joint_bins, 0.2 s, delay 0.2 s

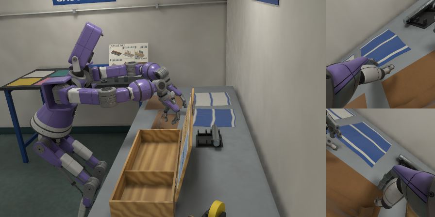R joints 124 26 -92 67 -102 73 -137, 658 -120 927, -26 0 -97, 97 0 -26, 22, tips 15 28 124, 21 65 125, 4 65 126, -13 66 122. L joints 122 26 -89 70 70 -73 47, 666 106 933, -17 0 -99, -99 0 17, 38, tips 67 -66 105, 25 -123 114, 3 -116 127, -15 -105 123. Torso joints 366. Base. Camera 832 -1695 1628, -12 92 -37, 99 11 -6

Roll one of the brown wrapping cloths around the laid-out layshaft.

128 128 128 128 128 128 128 58 128 128 128 128 128 128 128 128 128 128 128 128 128 128 128 128 128 128 128 78 124 126 129 128 124 124 128 123 123 128 128 128 128 128 128 128
